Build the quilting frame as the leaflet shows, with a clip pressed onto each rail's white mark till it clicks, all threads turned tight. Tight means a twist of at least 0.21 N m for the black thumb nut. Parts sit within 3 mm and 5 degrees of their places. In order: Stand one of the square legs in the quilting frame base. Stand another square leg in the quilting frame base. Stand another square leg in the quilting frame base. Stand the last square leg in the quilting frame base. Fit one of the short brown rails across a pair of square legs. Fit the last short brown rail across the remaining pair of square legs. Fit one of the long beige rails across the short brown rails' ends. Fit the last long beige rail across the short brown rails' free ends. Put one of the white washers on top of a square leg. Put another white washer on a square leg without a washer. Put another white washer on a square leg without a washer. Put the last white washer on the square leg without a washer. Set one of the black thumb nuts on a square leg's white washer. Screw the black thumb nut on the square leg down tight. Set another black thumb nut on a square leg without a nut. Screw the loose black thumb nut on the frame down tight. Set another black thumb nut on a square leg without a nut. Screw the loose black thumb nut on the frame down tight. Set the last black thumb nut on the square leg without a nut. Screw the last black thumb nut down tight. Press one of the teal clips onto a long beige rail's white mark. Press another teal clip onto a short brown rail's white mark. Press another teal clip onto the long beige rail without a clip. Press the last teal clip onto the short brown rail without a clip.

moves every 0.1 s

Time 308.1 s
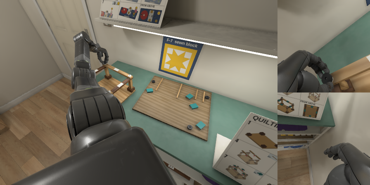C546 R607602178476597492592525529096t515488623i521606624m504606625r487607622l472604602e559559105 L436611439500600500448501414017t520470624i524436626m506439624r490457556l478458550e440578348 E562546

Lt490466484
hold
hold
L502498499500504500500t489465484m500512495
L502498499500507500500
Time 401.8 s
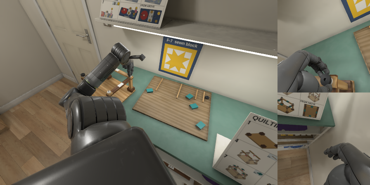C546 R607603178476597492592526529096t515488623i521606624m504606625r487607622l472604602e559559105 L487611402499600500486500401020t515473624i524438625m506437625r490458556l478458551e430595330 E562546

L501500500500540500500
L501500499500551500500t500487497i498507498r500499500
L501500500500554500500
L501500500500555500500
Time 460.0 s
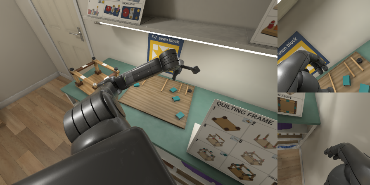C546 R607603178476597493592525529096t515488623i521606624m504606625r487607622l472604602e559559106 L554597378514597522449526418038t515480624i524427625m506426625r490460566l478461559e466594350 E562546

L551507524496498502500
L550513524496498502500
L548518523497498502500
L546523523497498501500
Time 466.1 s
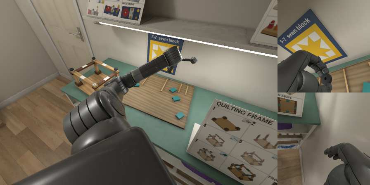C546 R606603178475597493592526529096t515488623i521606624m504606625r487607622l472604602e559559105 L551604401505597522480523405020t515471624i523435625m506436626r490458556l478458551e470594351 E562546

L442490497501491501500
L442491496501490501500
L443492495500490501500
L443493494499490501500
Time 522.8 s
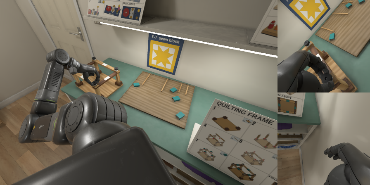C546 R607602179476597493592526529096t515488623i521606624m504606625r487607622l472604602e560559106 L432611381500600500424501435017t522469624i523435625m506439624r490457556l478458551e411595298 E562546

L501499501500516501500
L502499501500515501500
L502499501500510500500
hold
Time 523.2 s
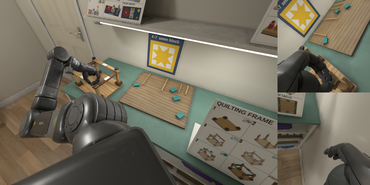C546 R607602179476597493592525529096t515488623i521606624m504606625r487607622l472604602e560559106 L432611381500600500415500448017t522469624i523435625m506439624r490457556l478458551e411593301 E562546

hold
L501499501500507500500
L501499501500513500500
L502499501500516500500
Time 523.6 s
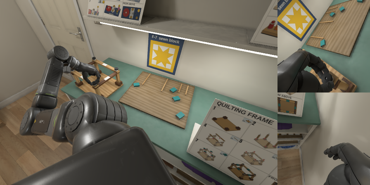C546 R607602179476597493592525529096t515488623i521606624m504606625r487607622l472604602e560559106 L432611381501600500411501455017t522469624i523435625m506439624r490457556l478458551e411592303 E562546

L502499501500515501500
L502499501500511501500
hold
L501499500
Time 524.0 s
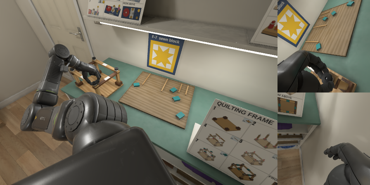C546 R607602179476597493592525529096t515488623i521606624m504606625r487607622l472604602e560559106 L432611381500600500406500467017t522469624i523435625m506439624r490457556l478458551e411590306 E562546

Li499520493m500512495
hold
hold
L502499500500492500500t492472489i497514495m501509496
L502499500500482500500t496491498i498504499m501504499
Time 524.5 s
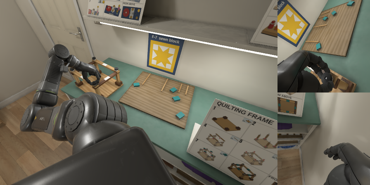C546 R607602179476597493592525529096t515488623i521606624m504606625r487607622l472604602e560559106 L432611381500600500407500463016t522469624i526436625m505439625r490457556l478458551e411591305 E562546

L502499500500476500500t501501500i499499500m500500499
L502499500500477500500t501501500i499498500m500500499
L502500500500485500500t501501499i499497500m500499499
Lt501501499i499497500m500498500
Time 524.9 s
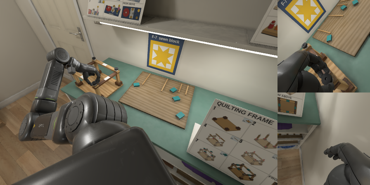C546 R607602179476597492592525529096t515488623i521606624m504606625r487607622l472604602e560559106 L432611381500600500422500438022t521473624i525434625m505437625r490457556l478458551e411594299 E562546

L501499500t500504500i499494500m500494500r500501501l500501501
L501499500t497505500i499497500m501493500r500501502
Lt495504500r500502506l500501504
Lt495501500r500501504l500501504
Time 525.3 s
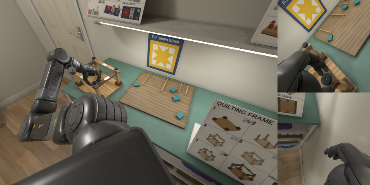C546 R607602179476597492592526529096t515488623i521606624m504606625r487607622l472604602e560559106 L432611381500600500422500437032t519477624i524429625m506430625r490458558l478459552e411594299 E562546

Lr500502507l501501506
L500499500r500501505
Ll501501504
Lt499500501r500500502l500500502
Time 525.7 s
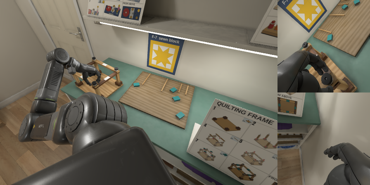C546 R607602179476597493592525529096t515488623i521606624m504606625r487607622l472604602e560559106 L432611381500600500422500438032t516477624i524430625m506429625r490460565l479461559e411594299 E562546

Lm500500501
Lt499500500
hold
Lt500505500i500495500m500495500
Lt500505500
hold
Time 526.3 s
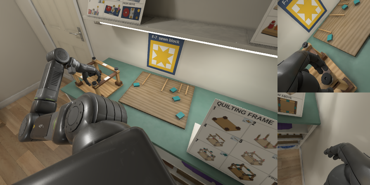C546 R607602179476597493592525529096t515488623i521606624m504606625r487607622l472604602e560559106 L432611381500600500422500438039t515480625i524426626m506426626r490460566l478461559e411594299 E562546

Li500498500
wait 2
L501493500
L501484500
L509479505500498500500e500496510
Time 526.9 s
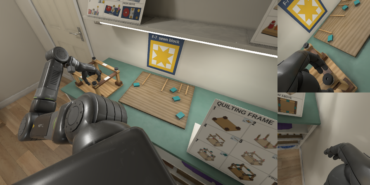C546 R607602179476597492592525529096t515488623i521606624m504606625r487607622l472604602e560559106 L432609381500600500422500437042t515482624i524424626m506424626r490460566l478461559e410593299 E562546

L523480512500493500500e508504519
L537486521500488500500e512506523
L547493526500485500500
L550501528500483500500
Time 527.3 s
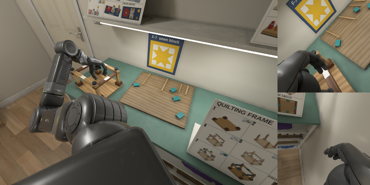C546 R607603179476597492592525529096t515488623i521606624m504606625r487607622l472604602e560559106 L445603388500600500432500427042t515482624i524424626m506424626r490460566l478461559e414594308 E562546

L550505527500481500500
L547507526500480500500
L545509525501480500500
L544511524501480500500
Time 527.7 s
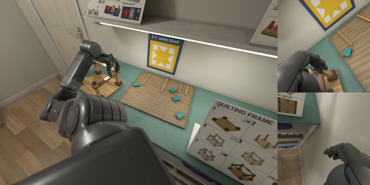C546 R607603178476597492592526529096t515488623i521606624m504606625r487607622l472604602e560559106 L464606398500600500454500411042t515482624i524424626m506424626r490460566l478461559e419594318 E562546

L544514524501480500500
L543517523500480500500
L542521523500480500500
L539527522500480500500e519491528
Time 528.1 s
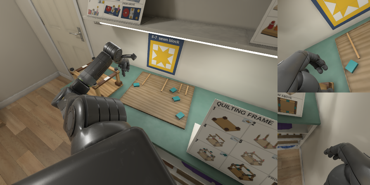C546 R607603178476597492592525529096t515488623i521606624m504606625r487607622l472604602e560559105 L481613408500600500480500402042t515482624i524424626m506424626r490460566l478461559e426592330 E562546

L538533521501480500500
L533539518501481500500
L526544514500483500500
L518543510500486500500
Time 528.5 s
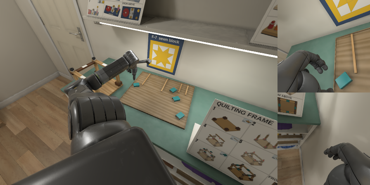C546 R607603178476597492592525529096t515488623i521606624m504606625r487607622l472604602e559559105 L494628415499600500506500400042t515482624i524424626m506424626r490460566l478461559e435589340 E562546

L510537505500490499500
L504524501501494499500e506507500
L502513499
hold
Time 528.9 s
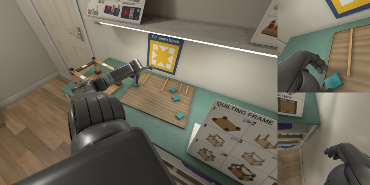C546 R607603178476597492592525529096t515488623i521606624m504606625r487607622l472604602e559559105 L496639416500600500516500401042t515482624i524424626m506424626r490460566l478461559e439592341 E562546

hold
hold
L501506501
L501513501499501500500
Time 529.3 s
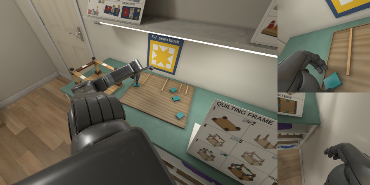C546 R607603178476597493592525529096t515488623i521606624m504606625r487607622l472604602e559559105 L496641416500600500516500401042t515482624i524424626m506424626r490460566l478461559e439592341 E562546

L501517500
L501515500
L501512500
L501509500
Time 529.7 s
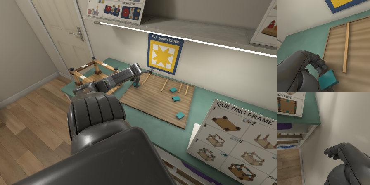C546 R607602178476597492592525529096t515488623i521606624m504606625r487607622l472604602e559559105 L496646416500600500515500401042t515482624i524424626m506424626r490460566l478461559e440594340 E562546

L501505500
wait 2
Lt500497500i500503500m500503500
Lt500494500i500505500m500505500
Li500505500m500505500
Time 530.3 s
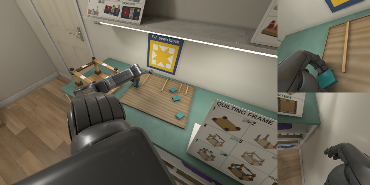C546 R607603178476597492592525529096t515488623i521606624m504606625r487607622l472604602e559559105 L496648416500600500515500401038t515479624i524427626m506427626r490460566l478461559e441595339 E562546

Lt500495500i500505500m500506500
Lt500496500i500505500m500506500
Lt500501500i500506500m500506500
Lt500497499i500502499m500502499
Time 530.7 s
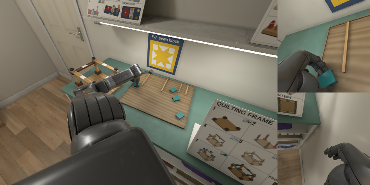C546 R607603178476597492592525529096t515488623i521606624m504606625r487607622l472604602e559559105 L496648416500600500515500401030t515477625i524432626m506432626r490460566l478461559e441595339 E562546

Lt501489498i499503499m500503498r500500498l501500499
Lt501481495i499504498m500504497r500500497l501500497
Li499506499m500506498
L501499500t501484496i499508498m500508497r500500497
